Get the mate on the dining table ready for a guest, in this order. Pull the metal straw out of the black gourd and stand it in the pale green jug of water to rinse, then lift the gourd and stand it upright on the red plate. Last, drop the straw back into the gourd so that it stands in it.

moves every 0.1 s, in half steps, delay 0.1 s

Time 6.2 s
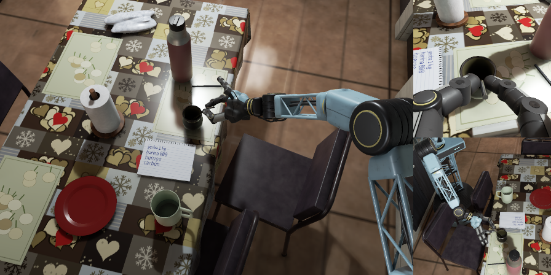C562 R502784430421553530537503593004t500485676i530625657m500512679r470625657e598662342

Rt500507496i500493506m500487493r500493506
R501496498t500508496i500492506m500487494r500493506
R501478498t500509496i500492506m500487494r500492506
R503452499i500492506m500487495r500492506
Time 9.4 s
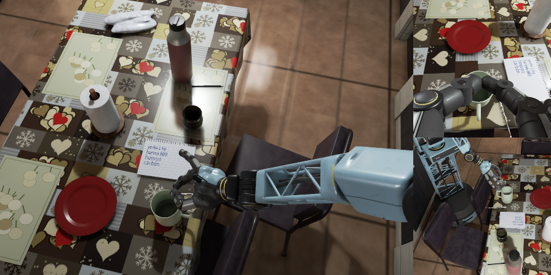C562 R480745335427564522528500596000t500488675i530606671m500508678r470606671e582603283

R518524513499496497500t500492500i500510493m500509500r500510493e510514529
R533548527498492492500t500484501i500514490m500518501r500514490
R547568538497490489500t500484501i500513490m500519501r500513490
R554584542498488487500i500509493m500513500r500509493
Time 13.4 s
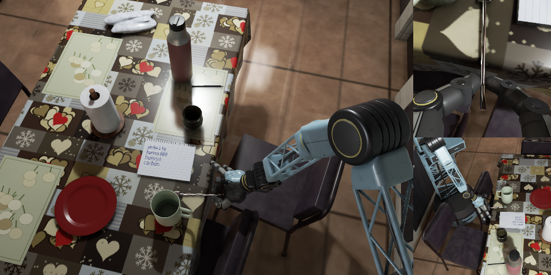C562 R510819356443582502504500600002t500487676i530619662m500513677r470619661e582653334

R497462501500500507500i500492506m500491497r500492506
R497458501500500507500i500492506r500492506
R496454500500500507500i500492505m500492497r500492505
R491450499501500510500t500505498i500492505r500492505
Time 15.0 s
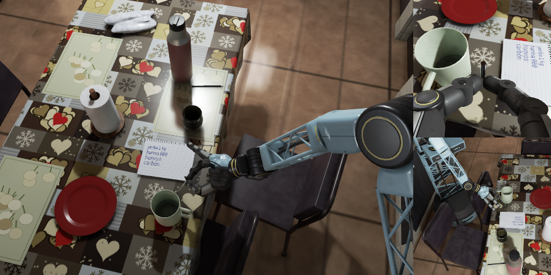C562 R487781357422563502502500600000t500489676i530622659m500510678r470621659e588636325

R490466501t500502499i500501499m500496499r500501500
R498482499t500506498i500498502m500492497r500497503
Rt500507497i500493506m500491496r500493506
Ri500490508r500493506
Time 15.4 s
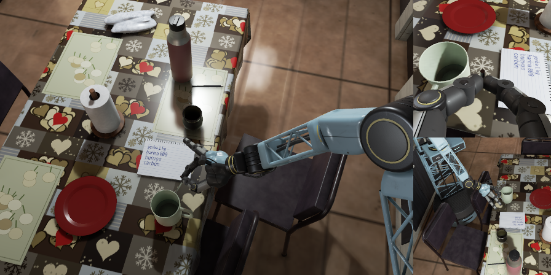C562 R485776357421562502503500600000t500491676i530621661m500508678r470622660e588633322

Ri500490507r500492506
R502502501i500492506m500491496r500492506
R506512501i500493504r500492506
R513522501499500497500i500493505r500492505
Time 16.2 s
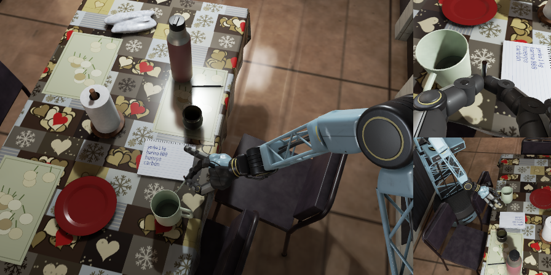C562 R489782357422563501502500600000t500491676i530604673m500509678r470604672e589636325

R534534502501498494500r500496502
R538534502500498493500r500498501
R543536502500498493500r500498501
R544540501500498493500
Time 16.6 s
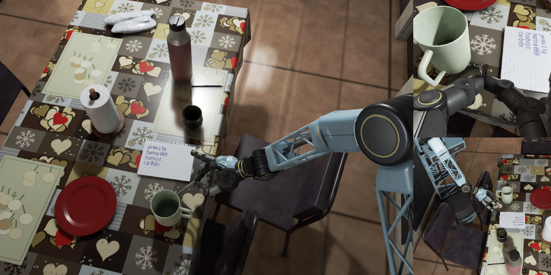C562 R496789358425566500501500600000t500492676i530602674m500509678r470599675e590639327

R540544498501498491500
R536548498501498491500
R531548500501496491500r500499500
R528552500499496490500
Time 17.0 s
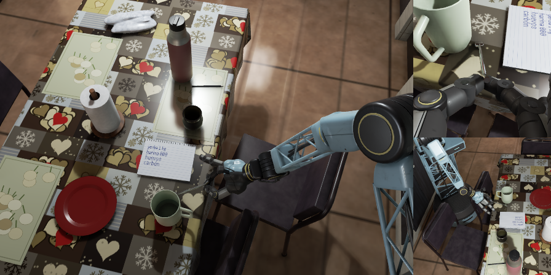C562 R505800358429570499499499600000t500492675i530602674m500508678r470597676e591644331

R523554500499496490500r500499500
R519554500500498493500r500498501
R514552499501498494500
R512548500500500496500
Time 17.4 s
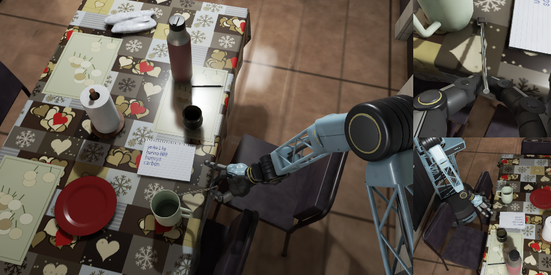C562 R508809358432574498497500600000t500492675i530602674m500509678r470596676e589649334

R507540500500500496500r500499500
R504532500499500497500
R503528499t500503499i500507495m500494498r500503498
R501528498t500502499i500510494m500495498r500508496
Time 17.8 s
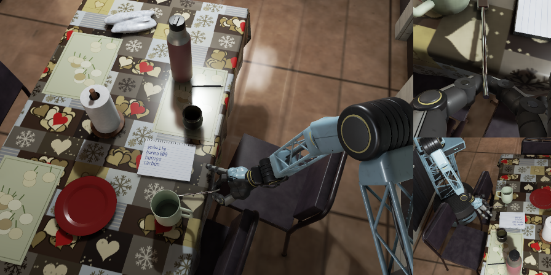C562 R510817358434575497496500600000t500492675i530602674m500509678r470594676e588655337

R500526500i500511492r500510495
R500522500t500502499i500512492m500496498r500509495
R500512500t500497500i500509493m500501499r500511494
Rt500488500i500515488m500510500r500516489
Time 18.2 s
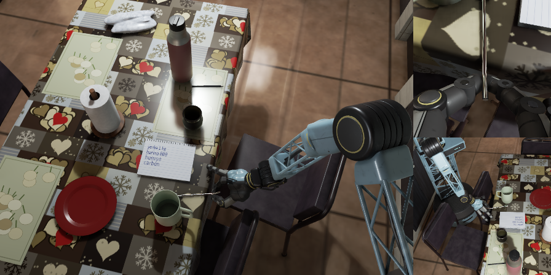C562 R510822357434575497496501600000t500491676i530611668m500510678r470606670e587661339

Rt500484500i500511491m500515500r500518487
Rt500485500i500509493r500514489
Ri500505495
Ri500505496
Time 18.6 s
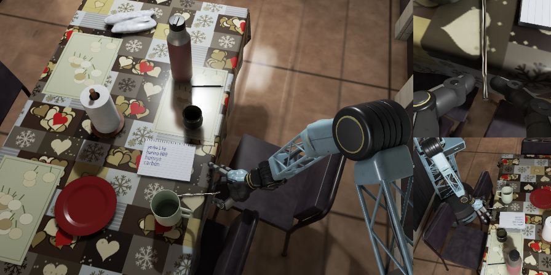C562 R510822357434575497496500600022t500477676i530619662m500523678r470623658e587660339

Ri500505496
hold
R500494500i500504496
R500488500
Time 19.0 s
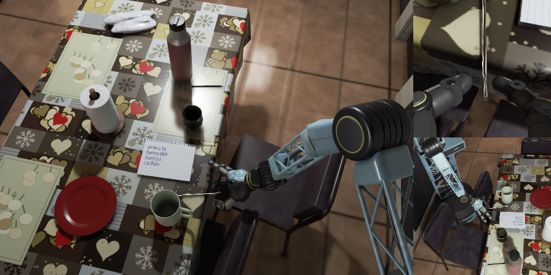C562 R510822357434575497496500600027t500474676i530623658m500524678r470625657e587660339

R500484500
R500486500
hold
hold
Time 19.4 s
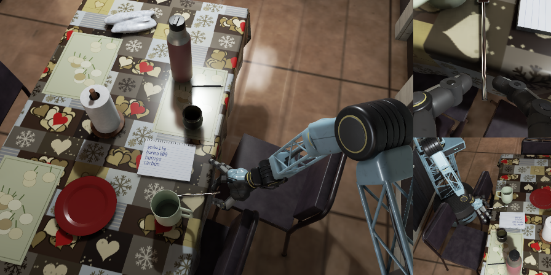C562 R510819358434575497496500600027t500474676i530624657m500524678r470625657e588658338

hold
R496498500500496500500t500502500m500498500
R490496501501494498500t500504500m500495500
R489496503
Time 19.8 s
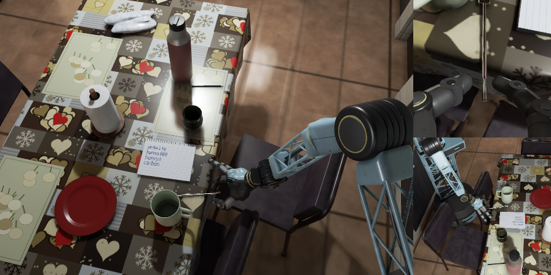C562 R509819357434575496495500600026t500474676i530624657m500524678r470625657e588658338

R489498503500498500500t500504500m500495500
Rt500504500m500495500
Rt500504500m500495500
Rt500504500m500495500
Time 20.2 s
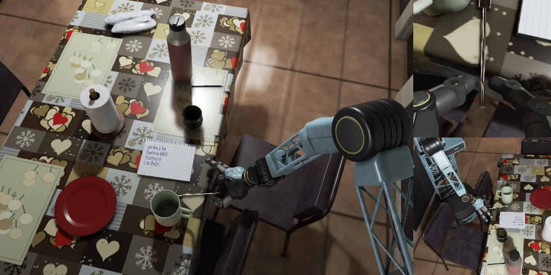C562 R508819358435576495493500600015t500479676i530624657m500518678r470625657e586658338

Rt500504500m500495500
Rt500504500m500495500
Rt500504500m500495500
Rt500504500m500495500
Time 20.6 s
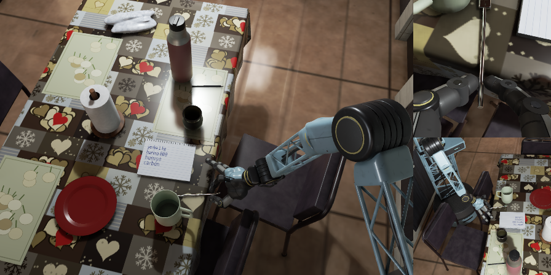C562 R508819358435575495493500600006t500483676i530624657m500512678r470625657e586658337

Rt500501500m500497499
Rt500503498i500497503m500493496r500497503
Rt500506497i500493506m500488494r500493506
Rt500508497i500493506m500487494
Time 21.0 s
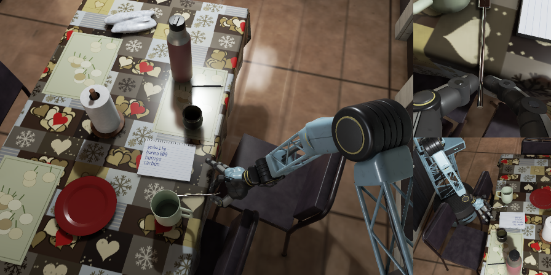C562 R508819358435575495493500600003t500484676i530623658m500510678r470624658e586658337

R498494499500500496500t500508497i500492506r500492506
R498484499502500489500i500492506r500492506
R494470499501500482500i500492506r500492506
R491458499502500473500i500492505r500492505
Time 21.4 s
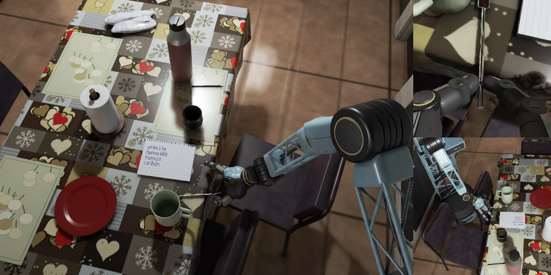C562 R507816357439579496493500600002t500485675i530613667m500510678r470613666e583653334

R488454500502500469500i500492505r500492505
R484454500502500469500i500492505r500492505e412438422
R484458500503500472500i500492505r500492505e410450421
R486460501502500473500i500492504r500492504e406460416
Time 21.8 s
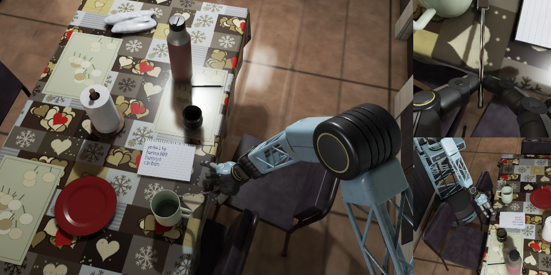C562 R506809358454589497493500600002t500485675i530604672m500510678r470605672e571644323

R483462497502500473500e403468412
R480466498502500473500e405480413
R479464499502500473500i500496501r500496502e409486414
R478466498501500470500e413496416
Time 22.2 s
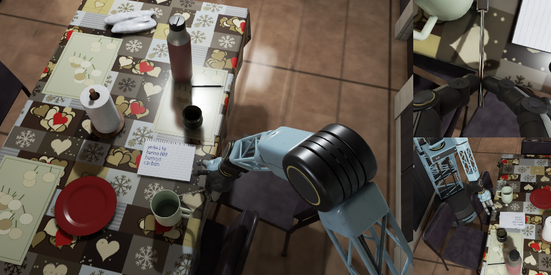C562 R502801357472596498493500600002t500485675i530597675m500510678r470597675e549636303

R473462498502500469500e415502417
R469462498503500467500e416510418
R466462498502500466500
R464466497503500464500
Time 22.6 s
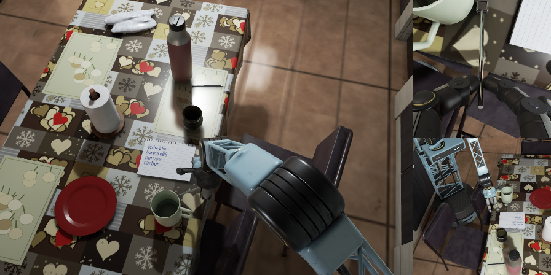C562 R497793357493600500494500600002t500485675i530594676m500510678r470595677e534637288

R463468496503498464500
R460468497503498464500
R460470497502500466500
R457474498502500466500
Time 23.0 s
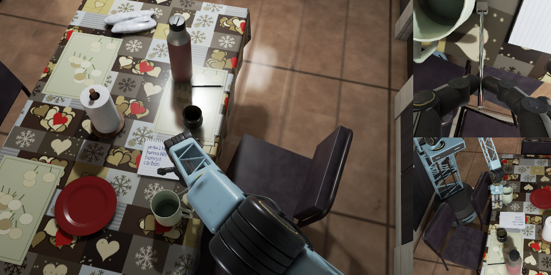C562 R490787357517599501493500600002t500485675i530594676m500510678r470594677e520646275

R455478497502500466500
R457480498502498466500
R464486497503498472500
R476490497502500480500
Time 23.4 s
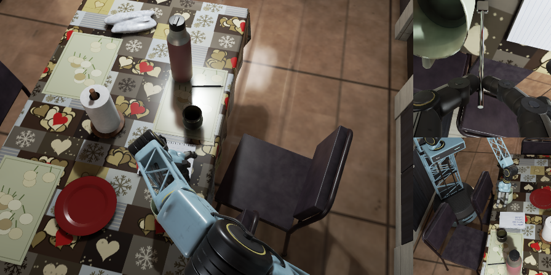C562 R483782356536593503493500600002t500485675i530594676m500510678r470594677e512656271

R488494497500500488500
hold
hold
hold
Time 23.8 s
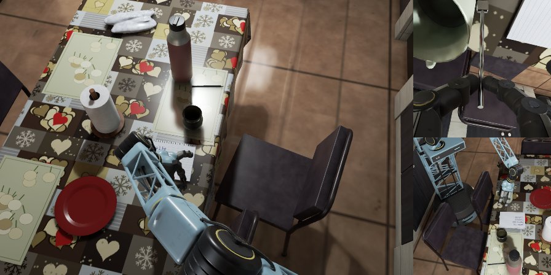C562 R481781356542591503493500600002t500485675i530594676m500510678r470594677e509663270

R500484507
R500466512
R501446514
R502438513
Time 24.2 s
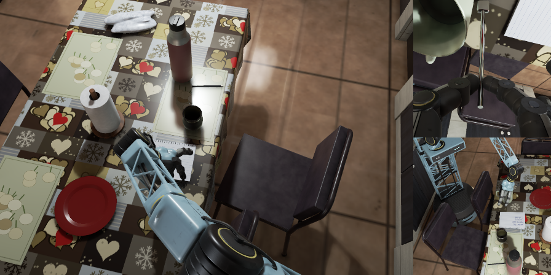C562 R480776357542591503493500600002t500485675i530594676m500510678r470594677e510660271

R502426508
R502418504
R500410500e515460486
R500412500e514466485
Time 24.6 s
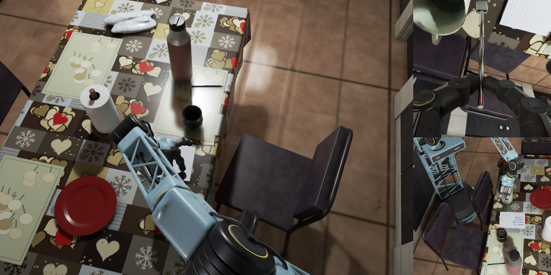C562 R481762359542591503493500600002t500485675i530594676m500510678r470594677e513654270

R499414497
R501416491
R500430472
R499454451
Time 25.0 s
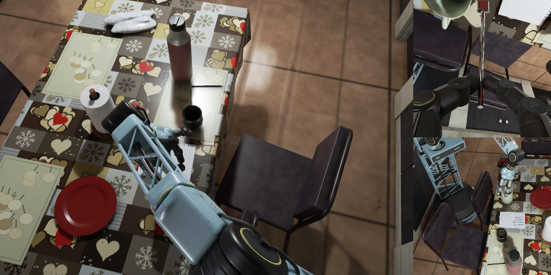C562 R481745358542591503493499600002t500485675i530594676m500510678r470594677e516647267

R499486434
R500506430
R501514440
R500512453
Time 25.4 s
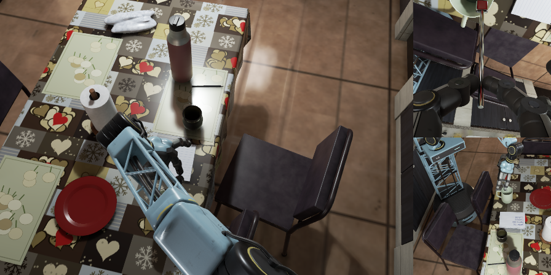C562 R481743343542591504493499600002t500485675i530594676m500510678r470594677e518638256

R501506475
Rt500508497m500489496
hold
hold
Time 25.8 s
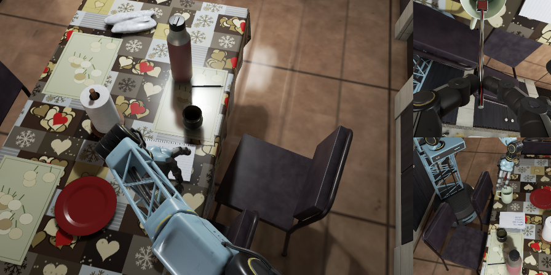C562 R481743340542591503493500600002t500485675i530594676m500510678r470594677e518637254

R497522501
R495546501
R493576500
R488592500
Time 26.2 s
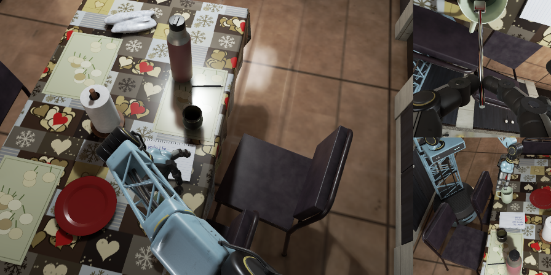C562 R480751340542590503493500600002t500485675i530594676m500510678r470594677e516641255

R488604500e465558507
R488606500
R489596498
R491580499
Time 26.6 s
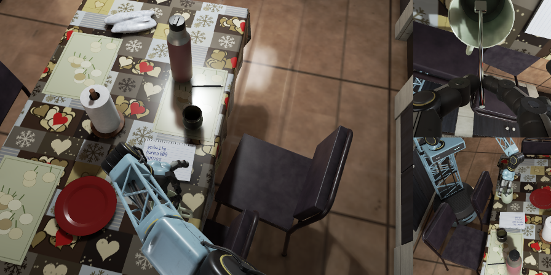C562 R478770340543590503493500600002t500485675i530594676m500510678r470594677e510651257

R496558500
R496538500
R500518500
hold
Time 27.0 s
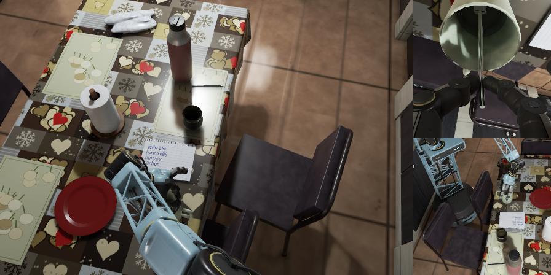C562 R476781340543590503493500600002t500485675i530594676m500510678r470594677e507658259

hold
hold
hold
Rt500503499m500492497
Rt500484507i500499501m500513505r500499500
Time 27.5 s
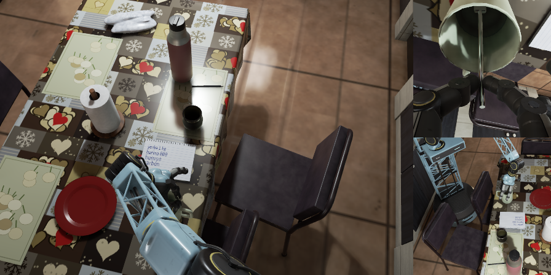C562 R477781340542591503493500600002t500485675i530594676m500510678r470594677e507658259

Rt500457510i500498502m500536508r500497501
Rt500432502i500497502m500567503r500497501
Rt500437496m500565497r500497501
Rt500460493i500498501m500545493r500498501
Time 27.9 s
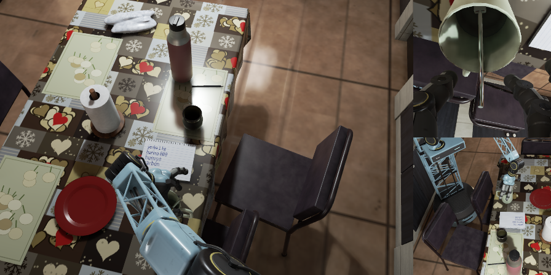C562 R477781340542591503493500600114t500430683i530592678m500567685r470592678e507658259

Rt500479493m500523493
Rt500488495
Rt500492497m500505498
R498490499t500499498i500496500m500498499r500497500
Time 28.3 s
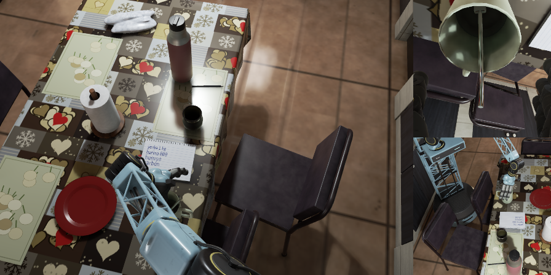C562 R477781340542591503493500600152t500408676i530591678m500590678r470590678e507658259

R496472500t500506500i500493500m500494500r500493500
R492444505t500510500i500490500m500491500r500490500
R488420512t500511500i500490500m500490500r500490500
R487422525501502505500t500510499i500490499m500489499r500490499
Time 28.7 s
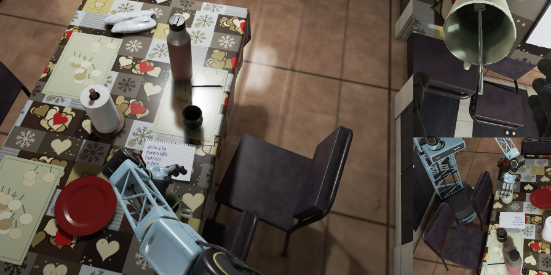C562 R475772341542591503493500600140t500417677i530580679m500580678r470580679e509654259

R489448542504506516500t500508499i500490499m500489499r500490499
R494480561507510527500t500506500i500490500m500490500r500490500
R495500574508512533500t500506500i500496500m500496500r500496500
R496510581509514536500t500507500i500496500m500497500r500496500e528482542
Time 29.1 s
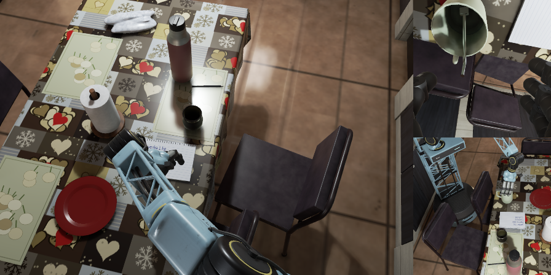C562 R473765352528596505499495600119t500425676i530569678m500568678r470569678e514648265

R498518585509514536500t500498500i500498500m500498500r500498500
R506520587509512536500t500501500i500495500m500495500r500495500
R513520584510512538500t500499499i500499500m500499500r500499500
R517518577510512538500t500505499
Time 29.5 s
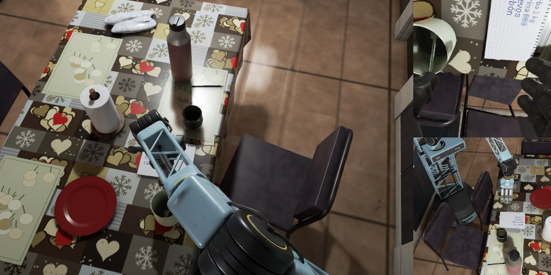C562 R472769367508599508508491599115t500427676i530566678m500565678r470566678e519646272

R520518572510512538500t500504500i500499500m500500501r500499500
R521518571511512537500t500503500i500501500m500501500r500501500
R526520569511514537500
R527520567510514538500
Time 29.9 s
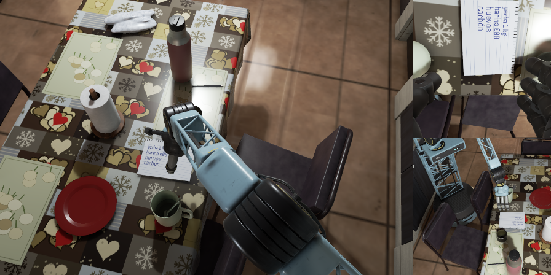C562 R475772382484598515519488597112t500431676i530566678m500566678r470566678e528641284

R531520570510512538500e572486575
R533520566508512537500e568494570
R531520561509512536500e569498569
R532518556508512533500e574502572
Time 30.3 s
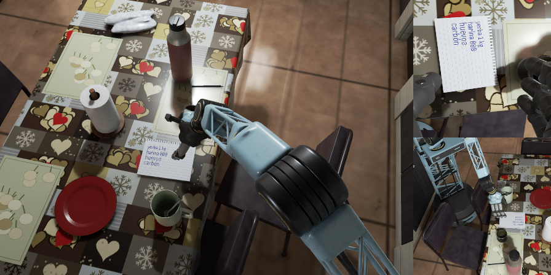C562 R480776395462590522530489595112t500431676i530566678m500566678r470566678e541639298

R537518555508512530500e575506570
R537518552507510527500e568514566
R541522552509510528500e570520567
R548522556508510530500e571528568
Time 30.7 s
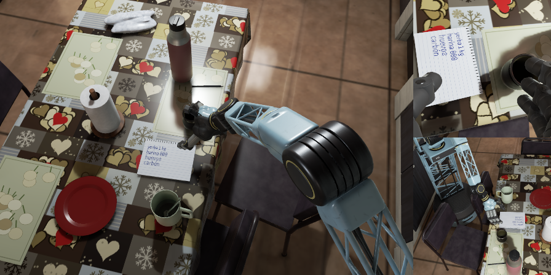C562 R487780407446578531540492591112t500431676i530566678m500566678r470566678e557641314

R554524558508512533500e568534566
R552522554509512536500e554540558
R546526548509512536500
R540530547508510530500
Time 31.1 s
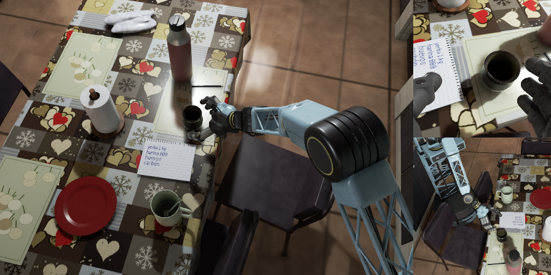C562 R496783417434564538548496588112t500431676i530566678m500566678r470566678e567646323

R530536543506506522500
R514540532503504511500
R499534521
R495518509
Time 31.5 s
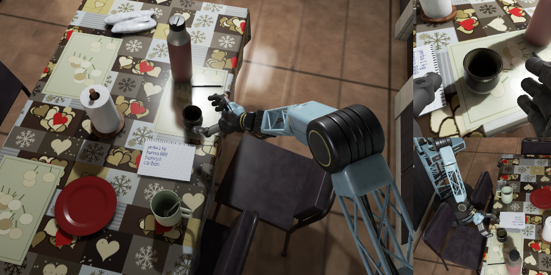C562 R500791426428555543551500586112t500431676i530566678m500566678r470566678e571658332

hold
hold
hold
R491512504t500501500i500499500m500499500r500499500
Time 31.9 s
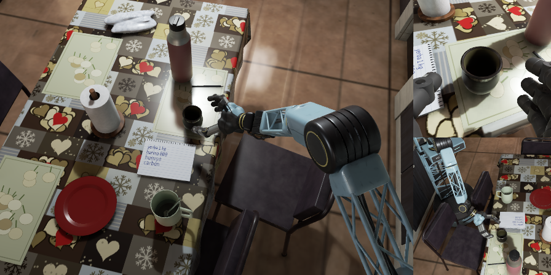C562 R500792426428555543551500586112t500431676i530566678m500566678r470566678e570659333

R482524510i500501500r500499500
R469540517t500504500i500498500m500497500r500498500
R463548522t500501500i500499500m500498500
R459552522t500501500r500499500
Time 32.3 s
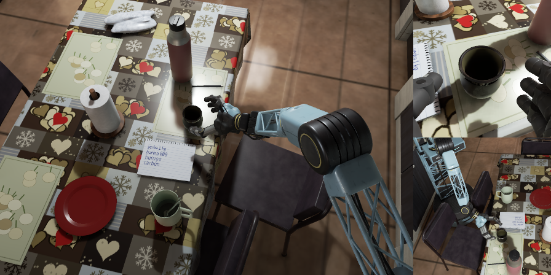C562 R495797428428555543551500586109t500433676i530566678m500565678r470565678e569664334

R462550521t500506500i500497500m500497500r500496500
R466542517t500501500i500499500m500498500r500498500
R476530513t500503500i500496500m500495500r500496500
R487516506t500505500i500493500m500493500r500494500
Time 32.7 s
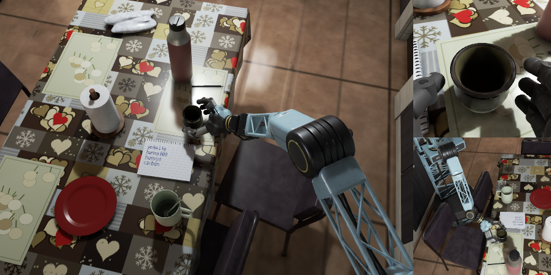C562 R488807433428555543551500586103t500435676i530564678m500562678r470562678e565678337

Rt500508500i500490500m500490500r500490500
R500498500t500510500i500489500m500489500r500489500
Rt500508500i500488500m500488500r500488500
Rt500507500i500488500m500488500r500488500
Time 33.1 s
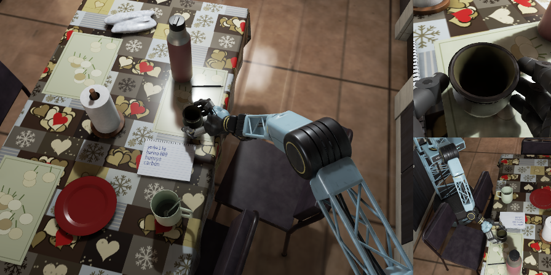C562 R487808433428555543551500586086t500443676i530553678m500552678r470552678e564679337

Rt500506500i500488500m500501500r500488500
Rt500494500i500488500r500488500
Rt500503500i500501500m500497500r500501500
Rt500510499i500501499m500493499r500498499
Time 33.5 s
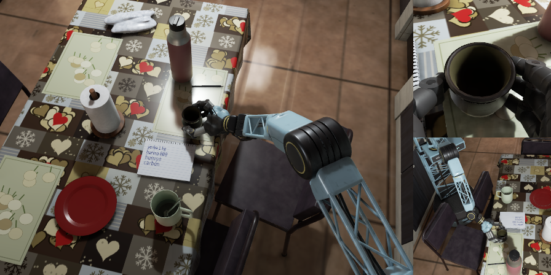C562 R487808433428555543552500586083t500443676i530540678m500550678r470542678e564679337

Rt500519498i500499499m500489499r500498499
Rr500494499
Rt500516498i500494499m500489499r500491499
Rm500487499r500490499
R500488500i500495500
